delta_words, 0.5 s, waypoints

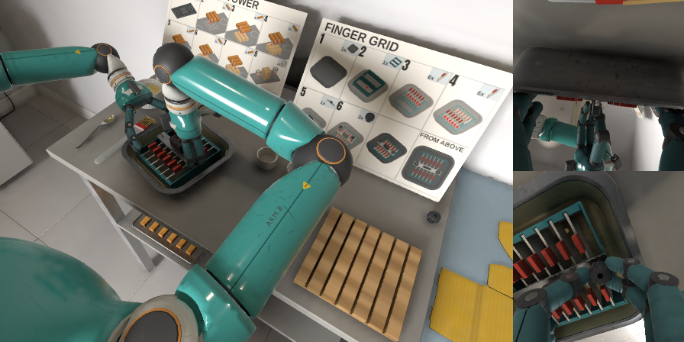R -131 531 468, -1 100 0, 42 1 -91, 14, tips 0 -16 145, 12 15 146, -12 15 146. L -220 545 554, 63 48 -61, 67 6 74, 126, tips 0 74 146, 12 -73 146, -12 -73 146. Camera 594, 3 78 63, 100 -4 0

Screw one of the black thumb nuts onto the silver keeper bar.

R right 2 down 1 away 1 tipnear 1 cw 68 close 14t500514494i500488496m500489496 L down 5 tipaway 0 close 1t500498500i500505503m500500500
